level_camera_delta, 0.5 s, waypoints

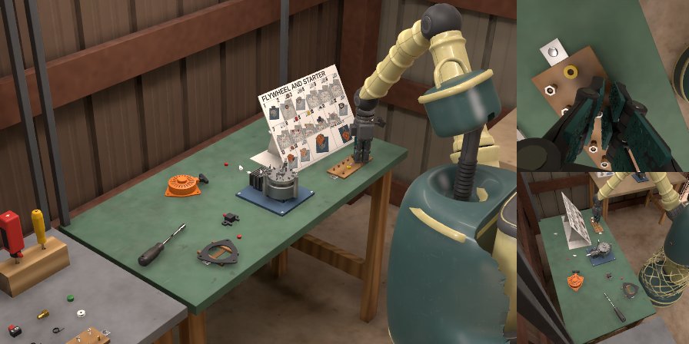R 376 1250 2261, -1 100 0, 9 0 -100, 9. Base. Camera 1279, 0 50 86, 100 0 0

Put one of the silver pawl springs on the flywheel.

R501482499500500500491 B500500500
